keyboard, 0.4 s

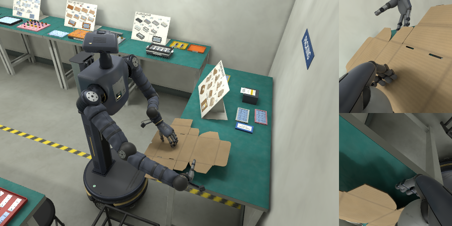R 181 1083 812, 37 5 93, -1 100 -5, 96, tips 15 -12 123, 21 103 125, 4 105 125, -12 105 122, -28 104 102. L 42 1138 1048, 22 97 -8, -69 22 69, 76, tips 15 -1 124, 21 -92 125, 4 -92 125, -12 -93 121, -28 -94 107. Base. Camera 1956, 3 65 76, 100 -5 0

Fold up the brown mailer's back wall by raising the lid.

R> d20 f3 w49 x1 thumb -1 2 0 index 0 -1 0 middle -1 -1 0 ring 0 -2 0 little 0 -3 1 L> x2 thumb 1 -1 0
